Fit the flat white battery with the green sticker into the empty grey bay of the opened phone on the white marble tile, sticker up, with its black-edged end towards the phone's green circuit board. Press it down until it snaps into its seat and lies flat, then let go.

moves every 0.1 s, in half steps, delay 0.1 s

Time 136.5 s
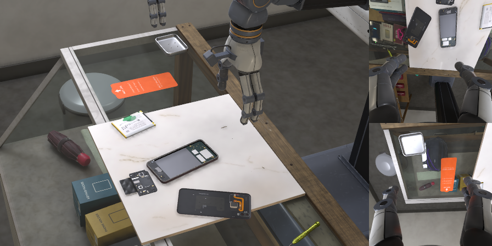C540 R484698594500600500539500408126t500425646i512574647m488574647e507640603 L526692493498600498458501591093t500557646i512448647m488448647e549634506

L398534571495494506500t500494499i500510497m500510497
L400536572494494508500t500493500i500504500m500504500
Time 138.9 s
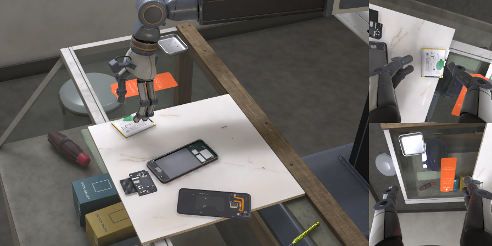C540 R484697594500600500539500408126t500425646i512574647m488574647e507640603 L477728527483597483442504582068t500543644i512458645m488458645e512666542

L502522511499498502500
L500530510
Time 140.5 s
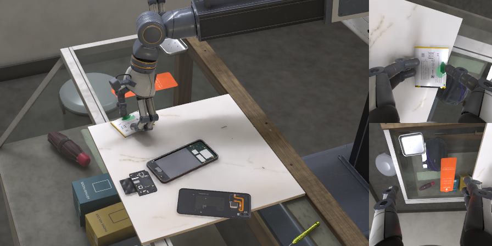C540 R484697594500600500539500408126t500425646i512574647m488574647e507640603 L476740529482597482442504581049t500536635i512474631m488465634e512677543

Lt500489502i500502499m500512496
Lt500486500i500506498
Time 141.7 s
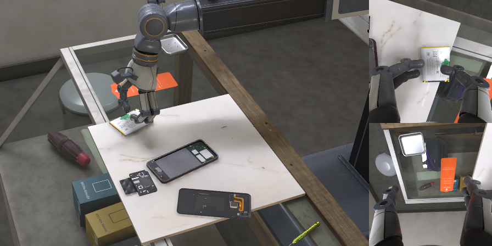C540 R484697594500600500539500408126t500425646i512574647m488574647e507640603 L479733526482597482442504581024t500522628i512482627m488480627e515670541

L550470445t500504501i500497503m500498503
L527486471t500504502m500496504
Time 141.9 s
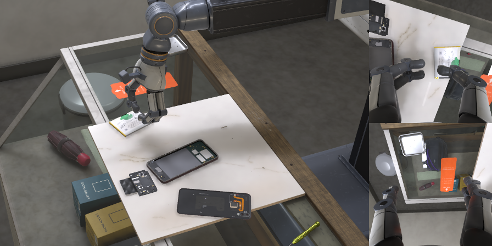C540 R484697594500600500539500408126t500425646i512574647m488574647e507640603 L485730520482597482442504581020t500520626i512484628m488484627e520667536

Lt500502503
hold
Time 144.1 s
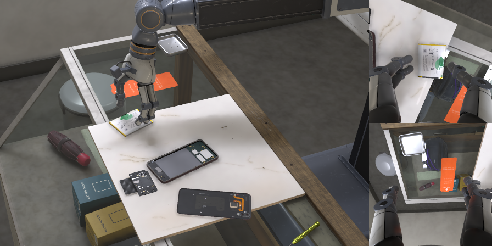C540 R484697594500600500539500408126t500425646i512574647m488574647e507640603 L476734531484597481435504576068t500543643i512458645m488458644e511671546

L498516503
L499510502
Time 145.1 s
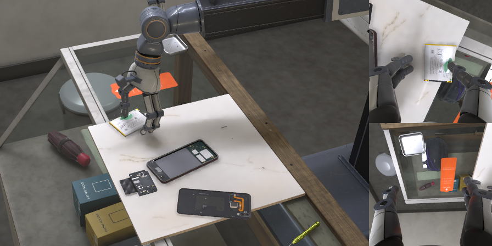C540 R484697594500600500539500408126t500425646i512574647m488574647e507640603 L480737527484597481435504576068t500543643i512458645m488458644e515674542

L510498490
hold
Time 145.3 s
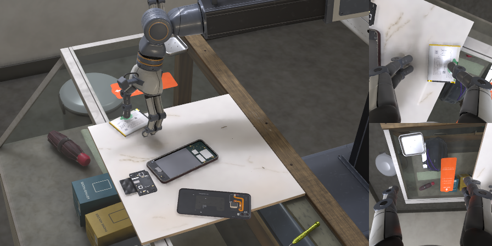C540 R484697594500600500539500408126t500425646i512574647m488574647e507640603 L481737526484597481435504576068t500543643i512458645m488458644e515674541

hold
L503496500
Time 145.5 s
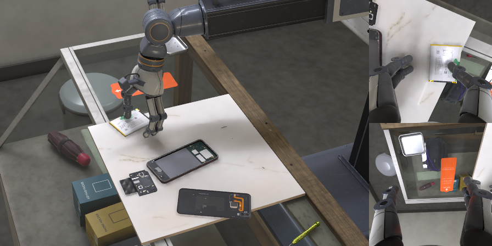C540 R484697594500600500539500408126t500425646i512574647m488574647e507640603 L481737525484597481435504576068t500543643i512458645m488458644e516674541

hold
hold
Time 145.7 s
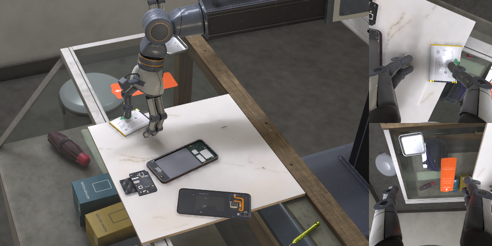C540 R484697594500600500539500408126t500425646i512574647m488574647e507640603 L481737525484597481435504576068t500543643i512458645m488458644e516674541

L503496500494500495500
L503496500489500492500
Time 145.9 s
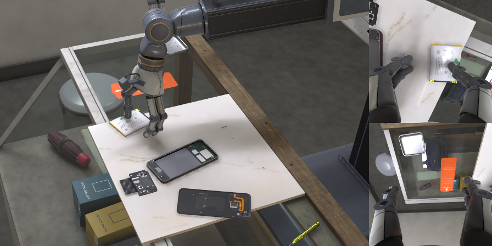C540 R484697594500600500539500408126t500425646i512574647m488574647e507640603 L482737525485597480435506576068t500543643i512458645m488458644e515674541

L502500501489500492500
L503506500
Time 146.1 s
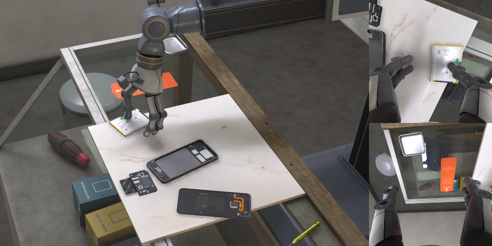C540 R484697594500600500539500408126t500425646i512574647m488574647e507640603 L482737525488596476435511575069t500543643i512458645m488458644e513674543

L503508500498500496500
hold
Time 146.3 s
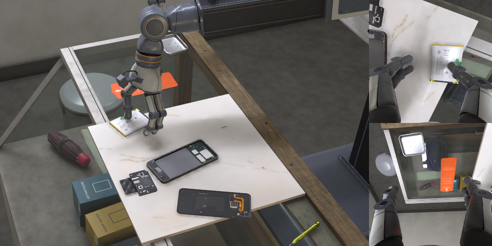C540 R484697594500600500539500408126t500425646i512574647m488574647e507640603 L482737525488596475435512575068t500543643i512458645m488458644e513674544

hold
L504508498497500498500
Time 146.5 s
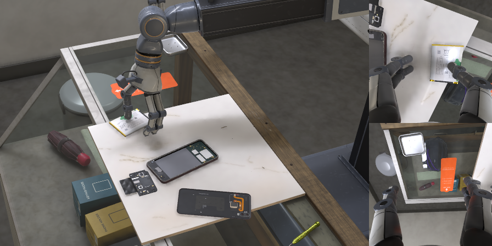C540 R484697594500600500539500408126t500425646i512574647m488574647e507640603 L481737525489596476435511575068t500543643i512458645m488458644e513674543

hold
hold
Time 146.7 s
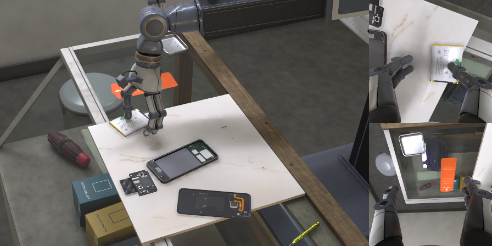C540 R484697594500600500539500408126t500425646i512574647m488574647e507640603 L482737525488596475435512575069t500543643i512458645m488458644e513674544

L514508495
L523508493
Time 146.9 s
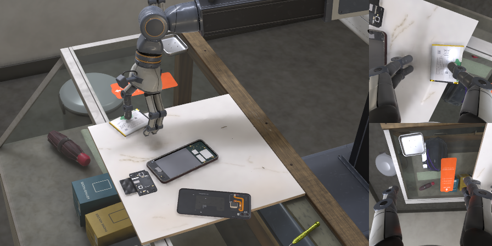C540 R484697594500600500539500408126t500425646i512574647m488574647e507640603 L482737525488596475435512575070t500544643i512458645m488458644e514674544

L538508489
L550508487
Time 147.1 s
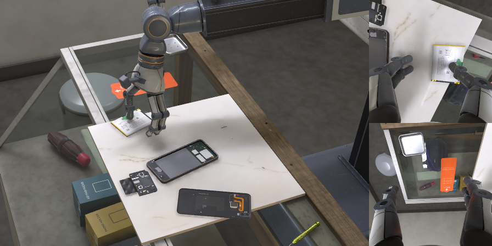C540 R484697594500600500539500408126t500425646i512574647m488574647e507640603 L485737524488596475435511575072t500546643i512458645m488458644e517674543

L552508487
L547508488t500496501
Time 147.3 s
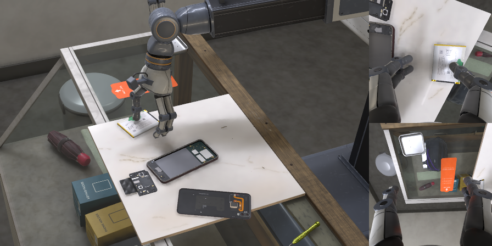C540 R484697594500600500539500408126t500425646i512574647m488574647e507640603 L490737523488596475435511575072t500547643i512458645m488458644e521674542

L537508491t500495501
L529506492t500494501
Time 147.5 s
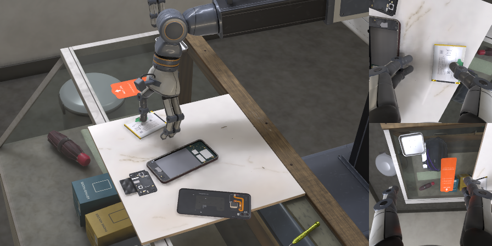C540 R484697594500600500539500408126t500425646i512574647m488574647e507640603 L493737522488596475435511575072t500547643i512458645m488458644e525674541

L519496495t500493500
L511482496t500493500
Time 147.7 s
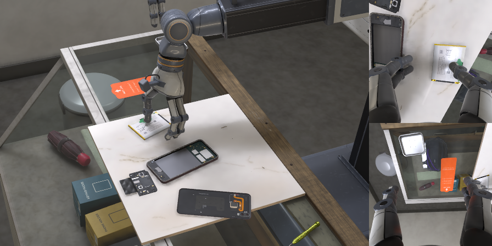C540 R484697594500600500539500408126t500425646i512574647m488574647e507640603 L495736522489596475435512575069t500544644i512458645m488458644e526673541

L500472500505500494500
L495470506515500494500t500501500
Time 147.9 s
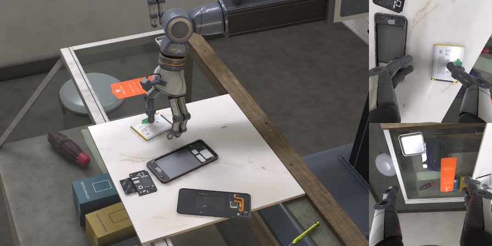C540 R484697594500600500539500408126t500425646i512574647m488574647e507640603 L495734522490597476435512575066t500540644i512458645m488458644e526671541

L487482510527498491500t500503500
L484492515535496487500
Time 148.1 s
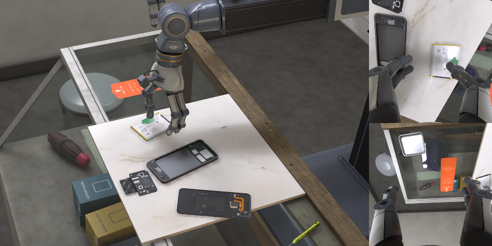C540 R484697594500600500539500408126t500425646i512574647m488574647e507640603 L494732523493599485435507576067t500542644i512458645m488458644e523668537

L480502520530496487500
L483506520519498492500
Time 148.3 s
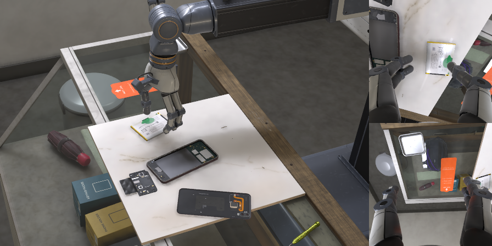C540 R484697594500600500539500408126t500425646i512574647m488574647e507640603 L492732525498600496434502575068t500543644i512458645m488458644e517668533

L489504514
L498500506503500500500
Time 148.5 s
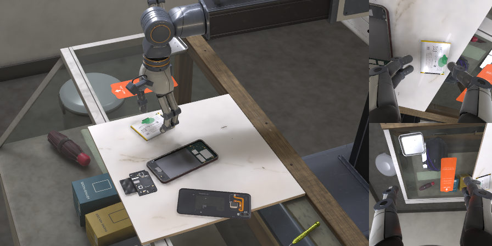C540 R484697594500600500539500408126t500425646i512574647m488574647e507640603 L490733527500600499434501575068t500543644i512458645m488458644e515669532

L502498501
hold
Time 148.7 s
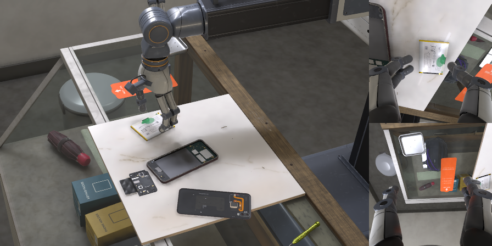C540 R484697594500600500539500408126t500425646i512574647m488574647e507640603 L490733527500600500434500575068t500543644i512458645m488458644e515669532

hold
L499504504500502500500
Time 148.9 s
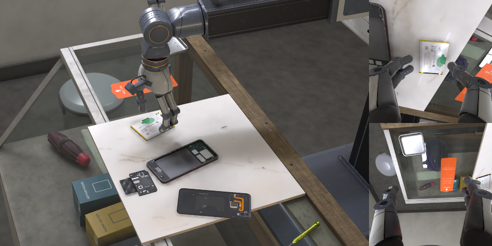C540 R484697594500600500539500408126t500425646i512574647m488574647e507640603 L490733527500600500434500575068t500543644i512458645m488458644e515669532

L498514506
L500524507500504500500
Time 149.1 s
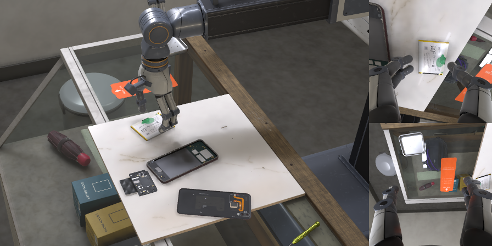C540 R484697594500600500539500408126t500425646i512574647m488574647e507640603 L490735527500600500435500576068t500543644i512458645m488458644e514670533

L501528506
L500524503
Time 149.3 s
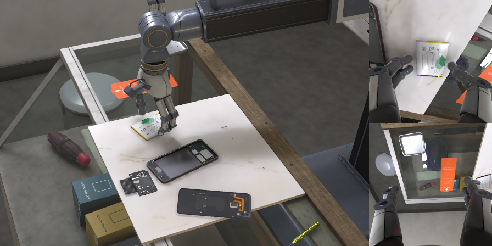C540 R484697594500600500539500408126t500425646i512574647m488574647e507640603 L490738528500600500436500577068t500543644i512458645m488458644e514673533

L500516500
L500510500
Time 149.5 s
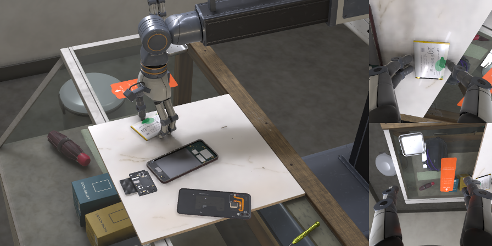C540 R484697594500600500539500408126t500425646i512574647m488574647e507640603 L490739528500600500436500577068t500543644i512458644m488457644e514674533

hold
Lt500501500
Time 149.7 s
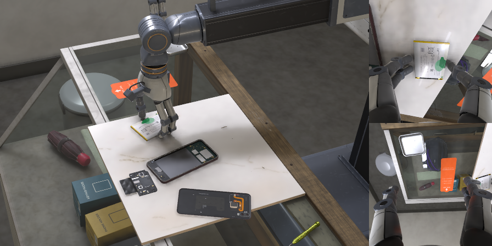C540 R484697594500600500539500408126t500425646i512574647m488574647e507640603 L490739528500600500436501577068t500543643i512457644m488457644e514674533

hold
Lt500498497i500505495m500505495
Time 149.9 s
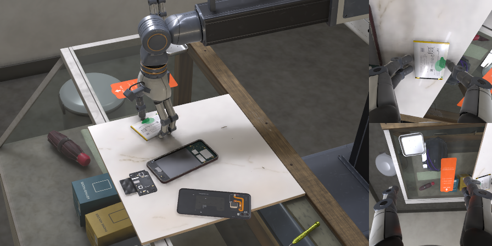C540 R484697594500600500539500408126t500425646i512574647m488574647e507640603 L490739528500600500436501577068t500543643i512457644m488457644e514674533

L500514500t500496493i500505493m500506493
L501518498t500495493i500505493
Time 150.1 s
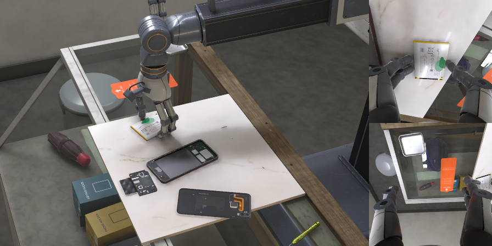C540 R484697594500600500539500408126t500425646i512574647m488574647e507640603 L489740528500600500436500577063t500542640i512462640m488462640e514675533

L504518498t500495494i500504493m500504493
L504516498i500505493m500505493
